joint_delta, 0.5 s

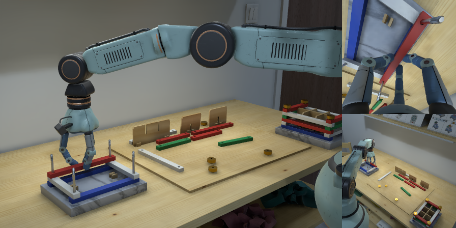R joints -36 76 28 -1 73 37, 557 423 63, -4 1 -100, 100 -2 -4, 21, tips 0 -20 147, 15 9 146, -15 10 146. Torso joints 308. Base. Camera -398 964 514, 72 -64 -28, -66 -75 1

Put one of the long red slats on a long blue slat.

R500499502500498500507t500497500i503501500m497501500
